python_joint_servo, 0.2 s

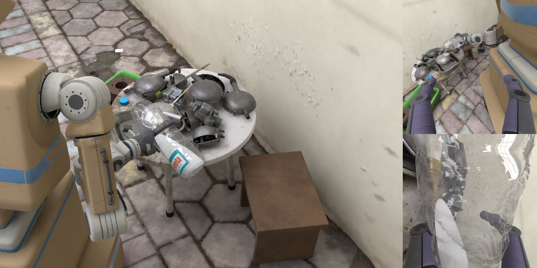R joints -13 12 -30 123 71 -5 9, 361 -411 119, 76 -62 -17, -1 -27 96, 48, tips 0 -37 145, 0 27 145. L joints 39 59 -21 144 -58 14 145, 285 109 246, -2 -89 -45, -98 12 -19, 126, tips 0 75 146, 0 -74 147. Torso joints 102. Camera -688 -665 1112, 72 12 -68, 15 -99 -1
right.servo_j([-0.224, 0.211, -0.527, 2.151, 1.244, -0.081, 0.164])
right.gripper.move(0.048)
right.move_thumb(0.000, -0.037, 0.145)
right.move_index(0.000, 0.027, 0.145)
left.servo_j([0.681, 1.033, -0.361, 2.513, -1.012, 0.239, 2.528])
left.gripper.move(0.126)
left.move_thumb(0.000, 0.075, 0.146)
left.move_index(0.000, -0.074, 0.147)
torso.move(0.102)

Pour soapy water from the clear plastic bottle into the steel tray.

right.servo_j([-0.224, 0.211, -0.526, 2.154, 1.245, -0.085, 0.156])
right.gripper.move(0.033)
right.move_thumb(0.000, -0.028, 0.144)
right.move_index(0.000, 0.016, 0.143)
